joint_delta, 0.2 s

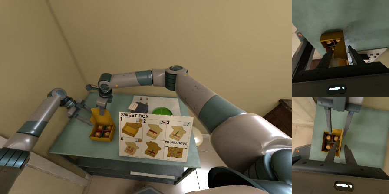R joints 81 12 -92 85 -102 65 9, 654 100 192, 13 31 -94, 92 -40 0, 32. L joints 52 26 -42 66 80 -98 -87, 664 181 120, -22 -49 -85, 92 -40 0, 66. Torso joints 806. Base. Camera 136 -26 756, 68 -23 -69, -32 -95 0

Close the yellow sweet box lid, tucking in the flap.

R535459526435544532466500 L494497497503493508502476 B500500500
